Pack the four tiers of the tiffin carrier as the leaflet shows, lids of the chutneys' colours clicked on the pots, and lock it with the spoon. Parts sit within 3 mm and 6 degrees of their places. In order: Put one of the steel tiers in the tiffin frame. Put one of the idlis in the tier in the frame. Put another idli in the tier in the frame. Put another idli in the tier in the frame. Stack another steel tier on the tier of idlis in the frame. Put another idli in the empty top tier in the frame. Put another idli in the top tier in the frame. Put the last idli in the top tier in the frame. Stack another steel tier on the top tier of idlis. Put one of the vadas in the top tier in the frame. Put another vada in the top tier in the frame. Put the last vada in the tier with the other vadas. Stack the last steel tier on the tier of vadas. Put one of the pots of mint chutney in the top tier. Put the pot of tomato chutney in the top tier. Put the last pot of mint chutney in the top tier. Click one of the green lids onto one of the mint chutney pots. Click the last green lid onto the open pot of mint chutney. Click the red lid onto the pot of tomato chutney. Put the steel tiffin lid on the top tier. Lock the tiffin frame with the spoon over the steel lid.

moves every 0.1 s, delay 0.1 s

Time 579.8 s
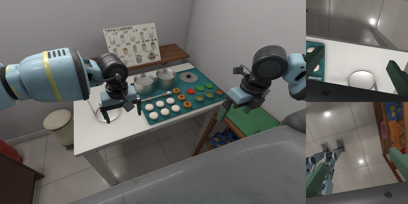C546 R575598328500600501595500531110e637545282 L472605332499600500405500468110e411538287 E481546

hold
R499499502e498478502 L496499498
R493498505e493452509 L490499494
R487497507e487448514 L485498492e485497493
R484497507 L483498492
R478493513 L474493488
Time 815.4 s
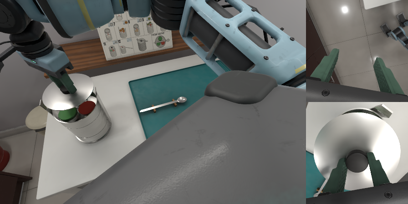C554 R434577320499600499411499545036e512521331 L392565232500600499599500484063e378534161 E461554

R498501499
hold
hold
R500509500
R500520500
R501527501
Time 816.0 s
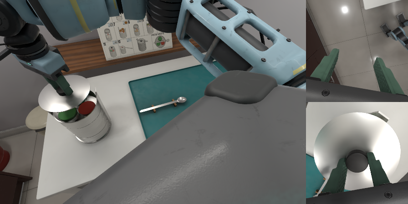C554 R432578320498600499411499545036e509522330 L392565232500600499599500484063e377534161 E461554

R501527501
R500523500
R500517499e498505500
R499511500
R500507500
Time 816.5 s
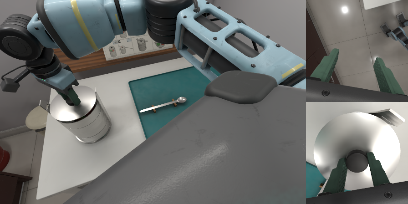C554 R432591320498600499411499545036e509528331 L392564232500600499599500484063e378534160 E461554

R500503500
R500502500500500500514
R500501500
hold
hold
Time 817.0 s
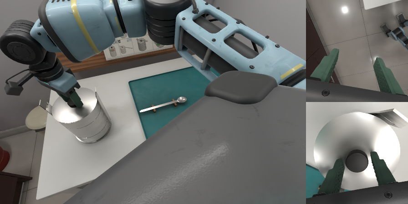C554 R432593320498600499411499545050e509529331 L392564232500600499599500484063e378534160 E461554

hold
hold
R500486500
R502472501
R512462504499501502500
R525464507497503503500e531480515
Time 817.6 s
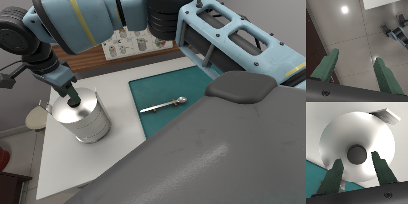C554 R433586320498600499411499545050e509526331 L392564232500600499599500484063e378534161 E461554

R537476512495506505500e546486522
R546493514494508506500
R549505515493509507500
R549513515493510507500
R547517515493510507500e564515514
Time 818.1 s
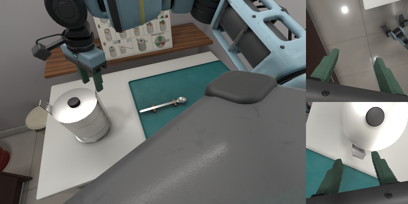C554 R455579327486599491418494557050e535523342 L392565232500600499599500484063e377534160 E461554

R547520514493509507500
R546522514492509507500
R545522515493509507500
R545522515493509507500
R545522514493509507500e561516486
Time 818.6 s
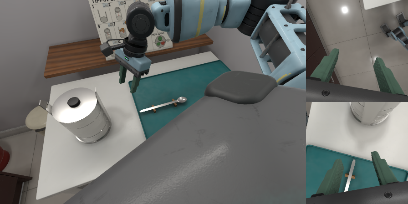C554 R480590334470594482430491571050e570533345 L392564232500600500599500484063e378534160 E461554

R545522514493510507500e559514481
R545521515493510508500e554512477
R545521516493509508500
R545521515493509507500
R545522515493509507500
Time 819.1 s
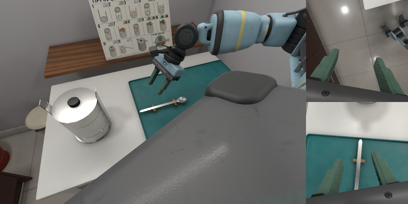C554 R504601342453585478445492583050e600541334 L392564232500600500599500484063e378534160 E461554

R545522515494509507500
R545521516494509507500
R544521515493509507500
R540524514493509507500
R533526512494508507500
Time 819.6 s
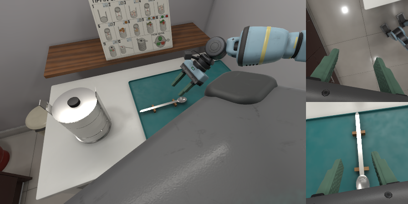C554 R528613350439575477461496592050e617543319 L392564232500600499599500484063e378534160 E461554

R521524508496506505500
R509518504498504503500
R502510501499502501500
hold
hold
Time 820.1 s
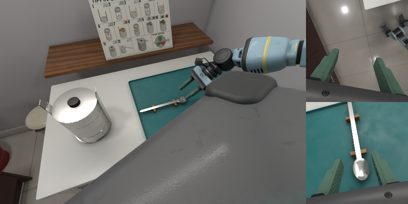C554 R536622353432570478469499595050e619544317 L392564232500600499599500484063e378534160 E461554

hold
R500509500
R500519500
R500526500
R500526501
R500521500
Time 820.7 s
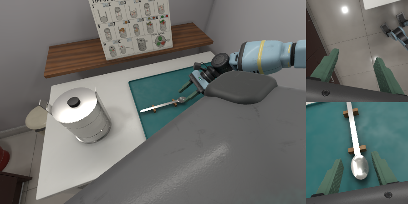C554 R536629353432570478469499595050e616545320 L392564232500600499599500484063e378534160 E461554

R500515500
R500508500
hold
hold
R500500500500500500470
hold
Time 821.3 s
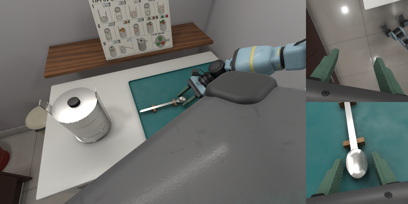C554 R536636353432570478469499595050e614547323 L392564232500600499599500484063e378534160 E461554

hold
hold
hold
hold
R500488500
R498475500
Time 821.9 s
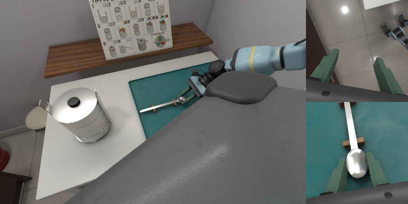C554 R536636353432570478469499595033e614547323 L392564232500600499599500484063e378534160 E461554

R492462498
R486457495
R479456494
R474459492
R472460491
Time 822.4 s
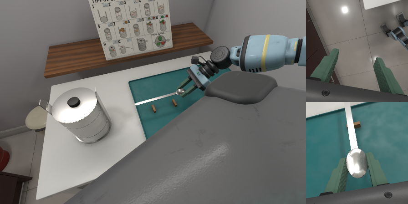C554 R530617352432570479469499595033e619543318 L392564232500600499599500484063e378534161 E461554

R471460491
R471460491
R471460491
R472465492
R475473492
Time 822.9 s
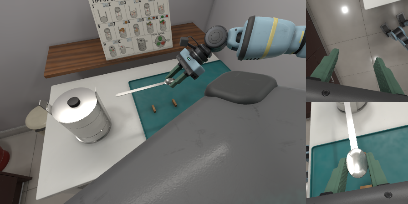C554 R515596347432570478469499595033e617542320 L392564232500600499599500484063e378534161 E461554

R482489495500500501500
R491503497
R497507499
hold
hold
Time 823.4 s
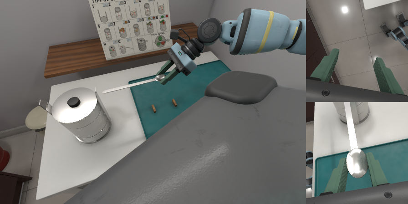C554 R507591344431569478469499595033e614542323 L392564232500600499599500484063e378534160 E461554

hold
R494500498
R489499497
R487499496
R489500496
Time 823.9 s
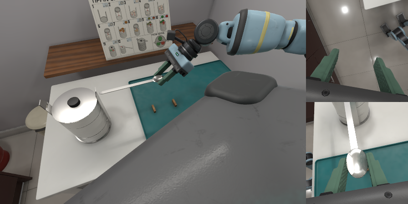C554 R504591344431569478469499595033e612542325 L392564232500600499599500484063e378534160 E461554

R491500496
R492500497
R495500498
hold
R500499500
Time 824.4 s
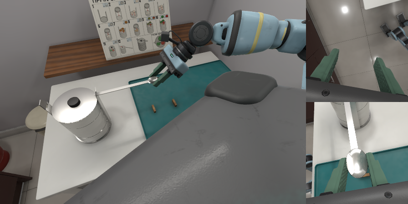C554 R500591342431570478469499595033e609543327 L392564232500600499599500484063e378534160 E461554

hold
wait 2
R487500496
R473500491
R464500487
R461500487
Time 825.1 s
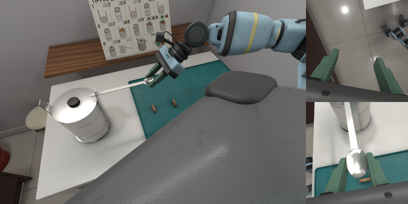C554 R494591340431569478469499595033e605544330 L392564232500600499599500484063e377534161 E461554

R459499486e467502519
R460499486e464499518
R463500488
R467500489
R474500491
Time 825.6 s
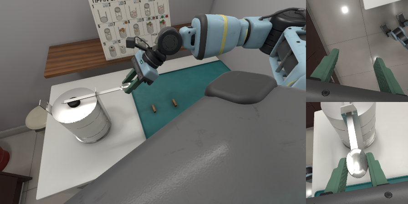C554 R473591334431569478469499595033e588545340 L392564232500600499599500484063e378534161 E461554

R480500493
R483500494
R485501495
R486501495
R489501496
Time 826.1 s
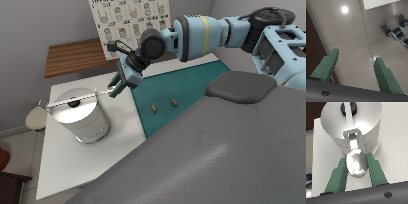C554 R462591330431569478469499595033e576546344 L392564232500600499599500484063e378534161 E461554

R494501498
R497501499500501500513
hold
hold
hold
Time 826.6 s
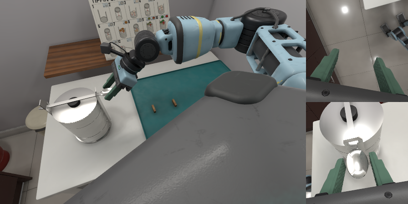C554 R458591329431569479470499595046e573546344 L392564232500600499599500484063e378534161 E461554

hold
hold
R508492502
R516483505e518490497
R525474508e526487494
R530470510e531488491
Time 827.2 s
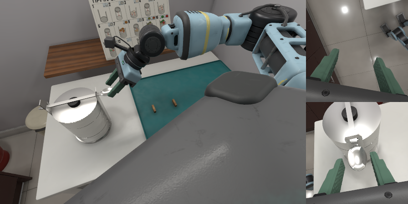C554 R463586330431569479470499595046e577544344 L392564232500600499599500484063e378534160 E461554

R529469510
R525473508
R518480506
R512487504
hold
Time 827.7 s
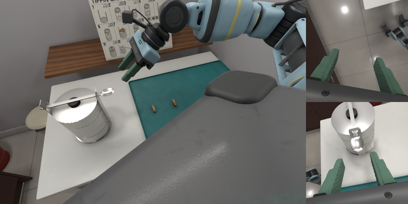C554 R476573334431569479470499595046e590540339 L392565232500600499599500484063e377534161 E461554

hold
R500500500
hold
hold
hold
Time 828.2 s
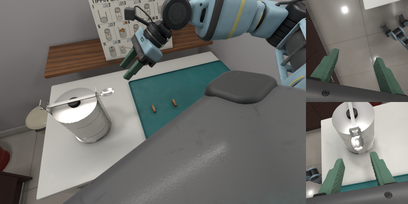C554 R477572335431569479470499595046e591539338 L392565232500600499599500484063e378534161 E461554

hold
hold
hold
hold
hold
